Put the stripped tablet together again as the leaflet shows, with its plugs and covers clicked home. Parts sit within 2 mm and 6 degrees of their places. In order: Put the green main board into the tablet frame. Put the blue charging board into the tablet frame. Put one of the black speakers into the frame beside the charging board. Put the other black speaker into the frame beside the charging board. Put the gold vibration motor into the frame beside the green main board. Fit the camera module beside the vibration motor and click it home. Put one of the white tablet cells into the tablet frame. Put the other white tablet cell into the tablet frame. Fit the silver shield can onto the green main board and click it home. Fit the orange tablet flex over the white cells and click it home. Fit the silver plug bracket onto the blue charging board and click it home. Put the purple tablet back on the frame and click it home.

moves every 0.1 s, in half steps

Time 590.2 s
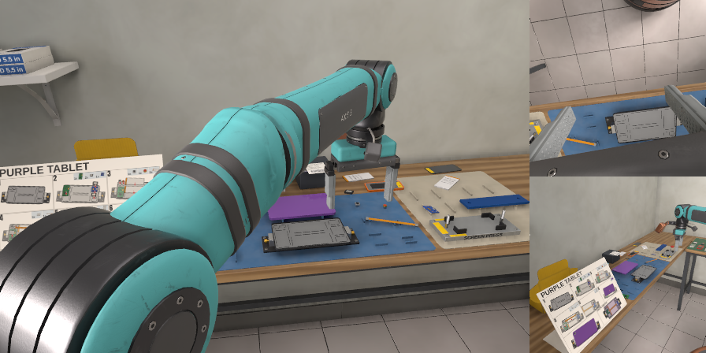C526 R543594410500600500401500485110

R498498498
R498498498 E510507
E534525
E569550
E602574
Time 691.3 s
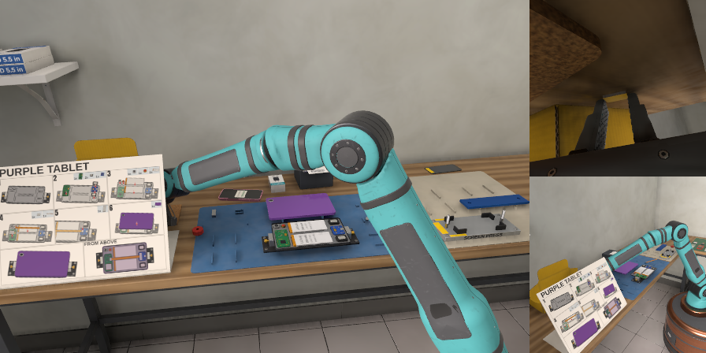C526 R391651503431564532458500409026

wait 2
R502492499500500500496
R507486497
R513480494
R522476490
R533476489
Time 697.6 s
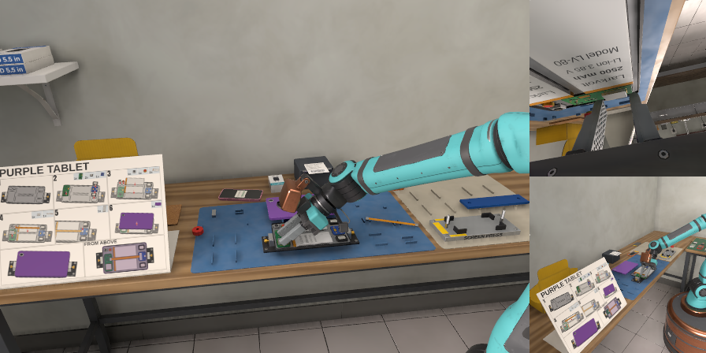C526 R504642451424565495507500400030

R496480498501500488500
R498488498502500468500
R502498498504500446500
R506506498505500428500
R508508501506500420500
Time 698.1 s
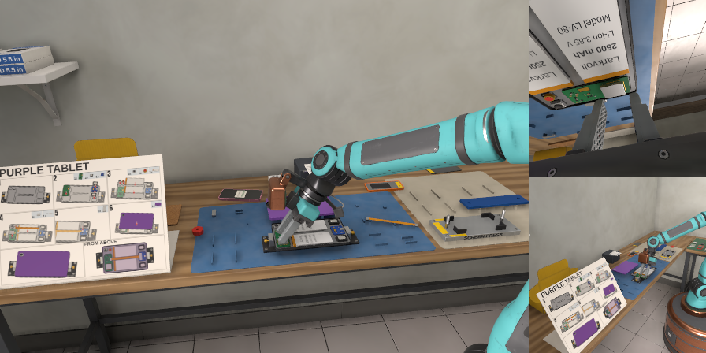C526 R504641451447585496508500400030

R512506501506500416500
R514504503509500414500
R512502503508500426500
R506504502506500446471
R504502500502500470500
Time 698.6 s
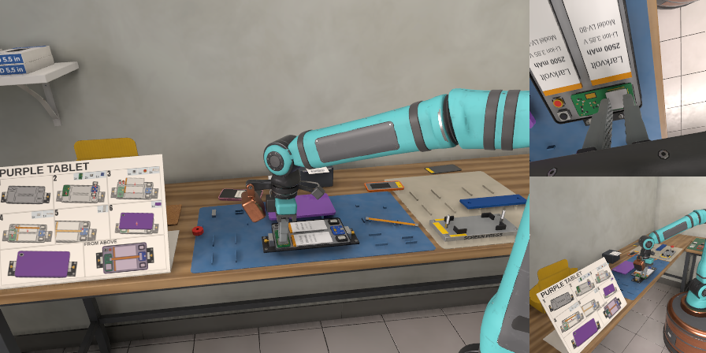C526 R506642451494600500508500400015

R502502498501500486500
hold
hold
R502502498
R502508498
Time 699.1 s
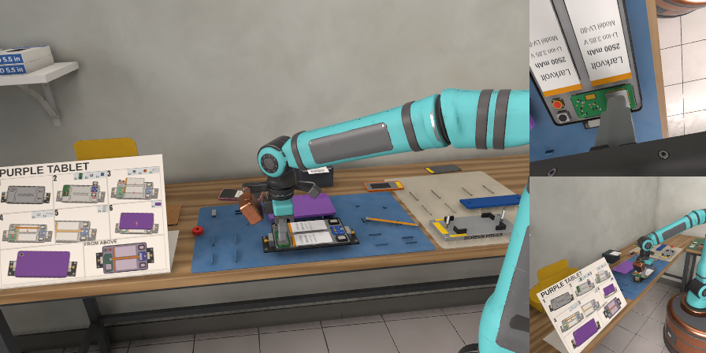C526 R506643451500600500508500400000

R502514498
R502518498
R502520498
R502524498
R502526498
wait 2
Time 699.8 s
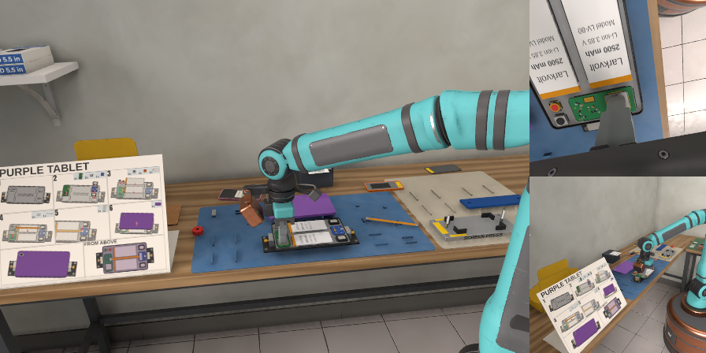C526 R506644451500600501508501400000

R502512498
R502498498
R510486501
R522472504
R557458512500502500500
R593452521500506500517
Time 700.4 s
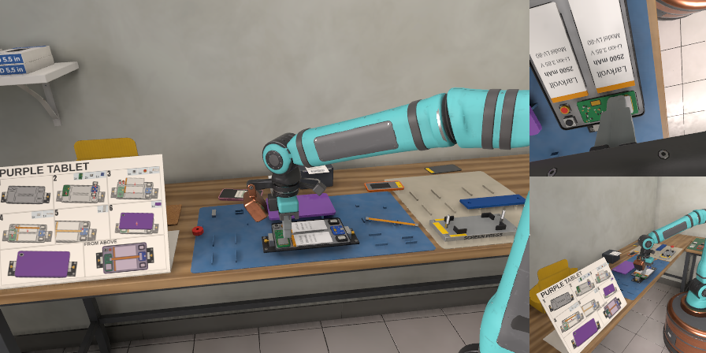C526 R511640453500600500507500400000

R628458529500512500500
R648466536500518500500
R658476537500522500500
R661486539500524500500
R663492540502526498500
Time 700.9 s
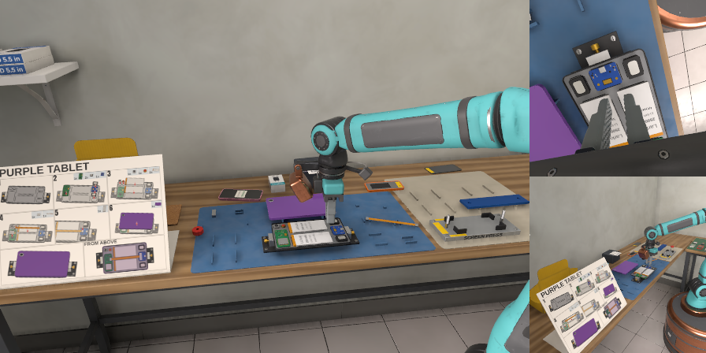C526 R541635460499600499494499400017

R662496540502526498500
R664500540502526498500
R664506540500524498500
R663516540502524498500
R659526540502522498500
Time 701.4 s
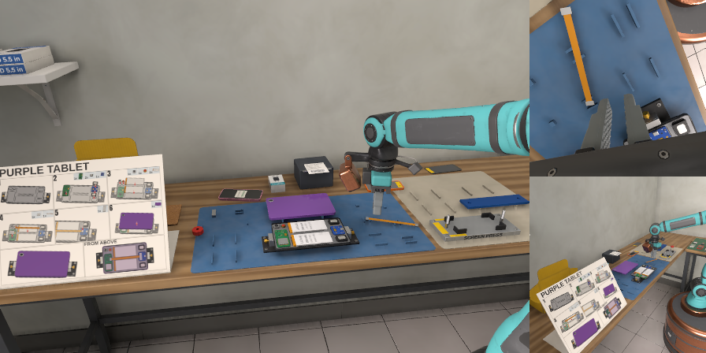C526 R575636469499600500476499403017

R648540535501520498500
R631548531501514498500
R594550522
R559542514
R527526506
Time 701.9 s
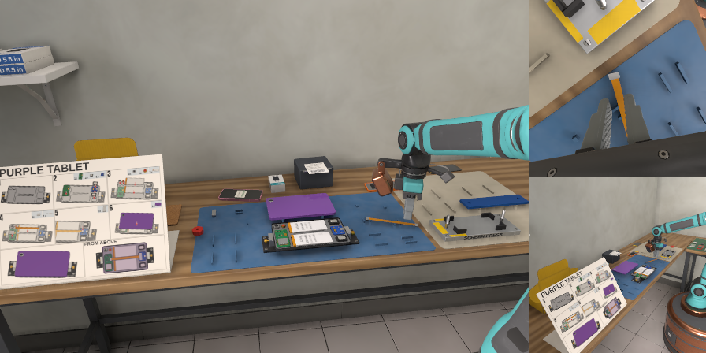C526 R597646475499600500468500405017

R511512502
hold
hold
hold
R497484499
R487472500
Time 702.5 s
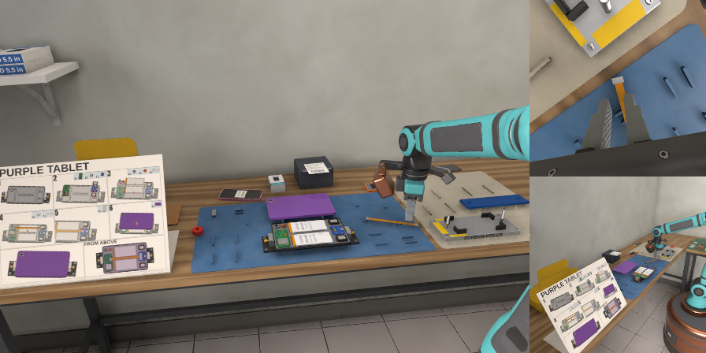C526 R597646475500600500468500405017

R460468507503498503500
R432478512506498506500
R432498512507498508500
R452514507
R478516503
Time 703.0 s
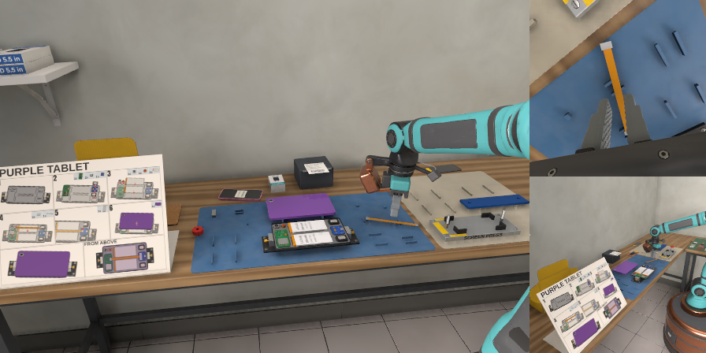C526 R587644477497600503469502405017

R492510501
hold
hold
hold
R492502501
R482506504499500498500
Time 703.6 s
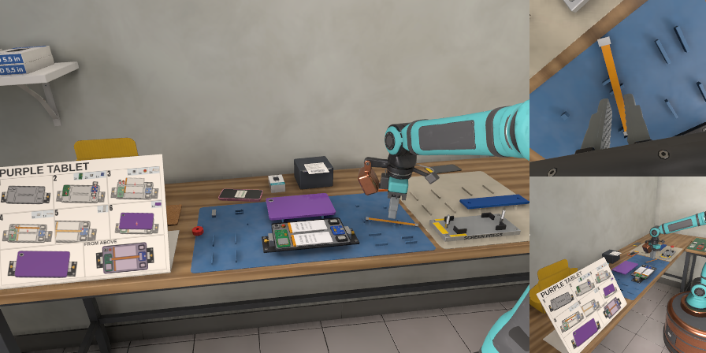C526 R586645477496600504469502405017

R475514506501500497500
R473520507
R480522504501500497500
R490520501
R497516499
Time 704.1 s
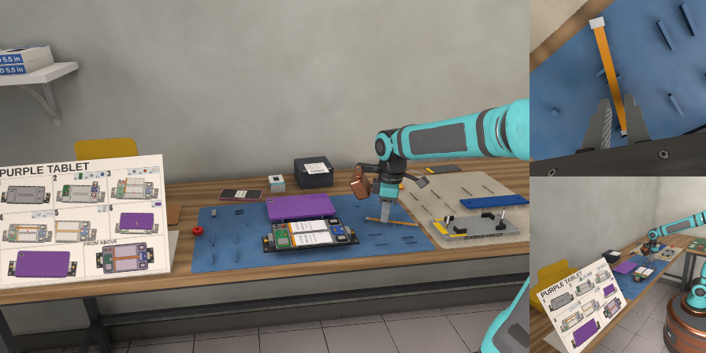C526 R581649479498600504469503405017

R499510498
hold
hold
hold
R502498499500500500490
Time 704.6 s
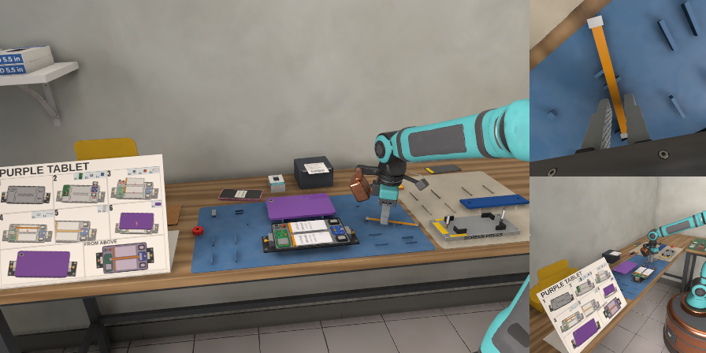C526 R581651479498600504469503405015

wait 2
R499498498
R499496498
R499486498
R499470498
R492448496500498500500
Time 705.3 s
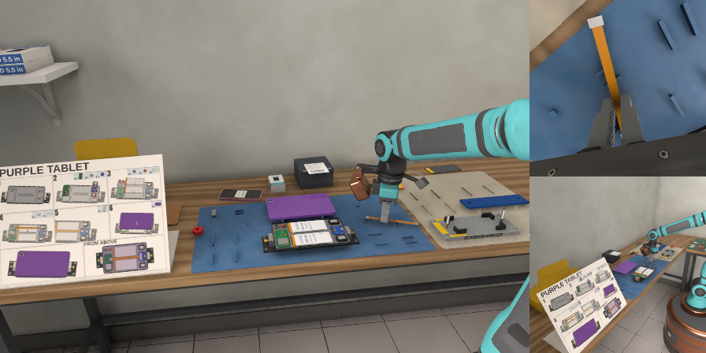C526 R581649479498600504469503405009

R480432492500494500500
R446436482500488500500
R411452471497482499500
R379472463498476499500
R363486458498472499500
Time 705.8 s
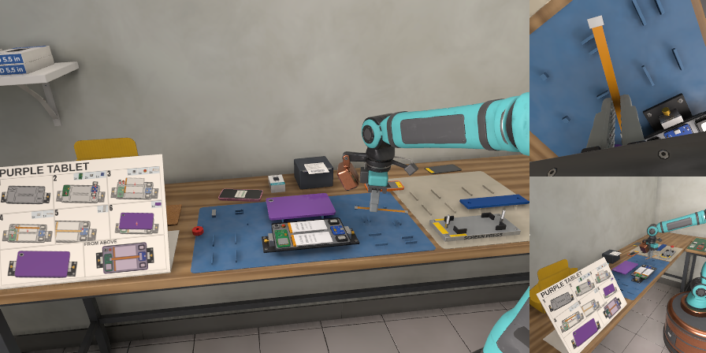C526 R569638475499600503478503403009

R354494455498470498500
R353500454496470501500
R352504454496470501500
R355508456496472500500
R364516457498476500500
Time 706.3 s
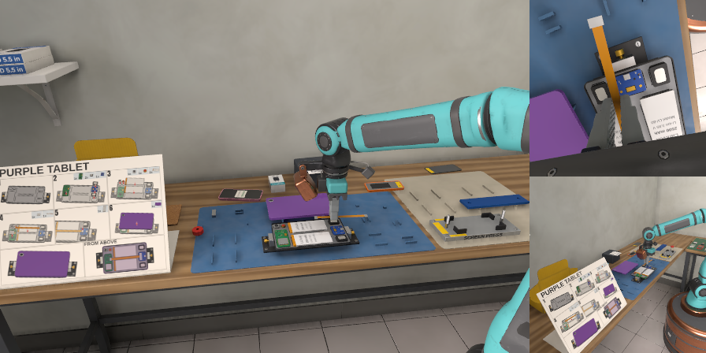C526 R539638466500600501499501400009

R380522463498482500500
R411526472
R441522481
R473514490
hold
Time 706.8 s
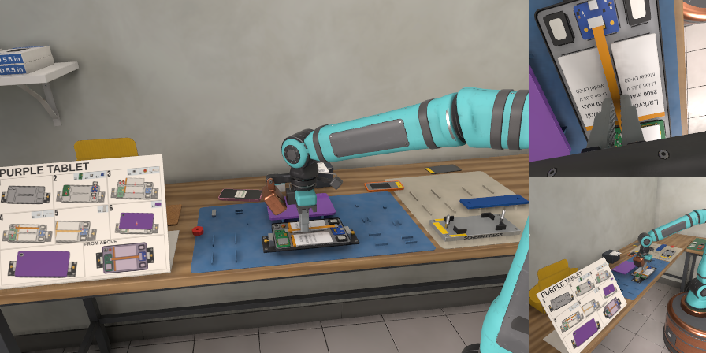C526 R521642461501600500507500400009

hold
hold
R500506498
R500512498
R502512498
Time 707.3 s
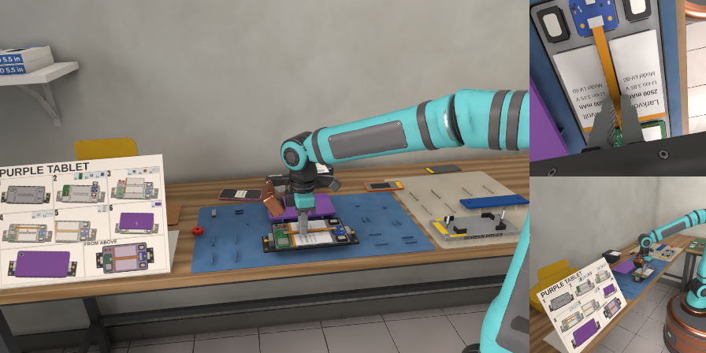C526 R520644460500600500507500400009

R502506498500500500505
hold
R502498498
R502492498
R502486498
R510482501
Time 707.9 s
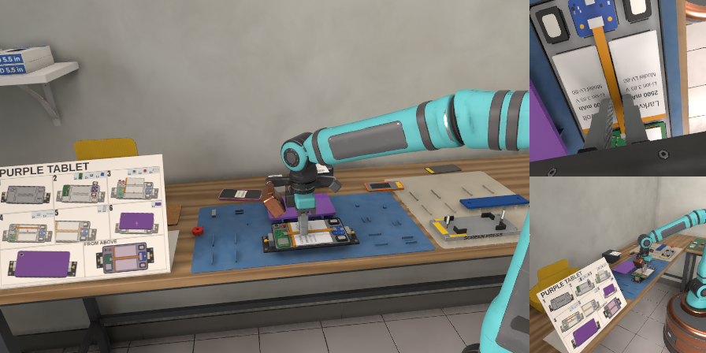C526 R520644460500600500507500400014

R520484501
R528492502
R530498500
R522500499
hold
